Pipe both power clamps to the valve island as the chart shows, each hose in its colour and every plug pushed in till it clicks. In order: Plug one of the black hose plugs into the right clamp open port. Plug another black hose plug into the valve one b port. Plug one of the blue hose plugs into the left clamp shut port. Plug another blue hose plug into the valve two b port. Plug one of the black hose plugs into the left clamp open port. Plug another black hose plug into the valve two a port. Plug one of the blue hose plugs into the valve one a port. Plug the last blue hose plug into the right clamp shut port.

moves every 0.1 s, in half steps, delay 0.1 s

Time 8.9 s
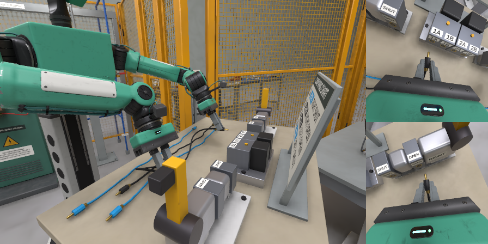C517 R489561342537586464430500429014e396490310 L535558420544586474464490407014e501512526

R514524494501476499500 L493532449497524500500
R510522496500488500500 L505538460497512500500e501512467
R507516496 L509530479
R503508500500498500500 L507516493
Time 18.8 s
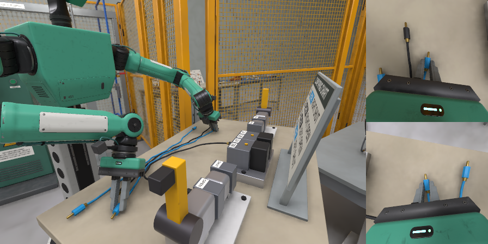C517 R453581339490587452402500519014e390505310 L540581478536587534569500427014e493515546

R497476500e503484497 L499486501
R499450501e501472493 L499470501
R504422504501492499500e498462490 L497452500499510499500
R510410510500480497500e503452491 L497442500499522499500
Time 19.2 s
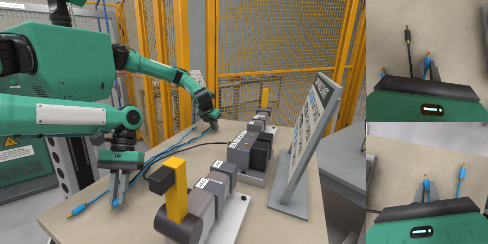C517 R453576339491587452402500519014e390502309 L540578478536587534569500427014e493514547

R527420526500472497500e517458500 L499440499500530500500
R545442540501468499500 L500446494499536501500
R561468550501466499500 L507452484499538501500
R568486554500466497500 L509458476500538500500
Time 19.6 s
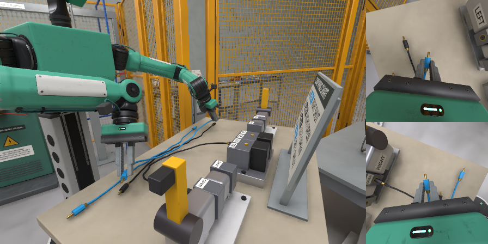C517 R461559346503588452400502496014e393493308 L540565477543587523548499412014e493507553

R568496556501466496500 L513466466499538499500
R566498555501466496500 L515474461499538499500
R568498556503464497500e549494533 L516482457500538500500e508488491
R569498555503464497500 L517492456499538501500
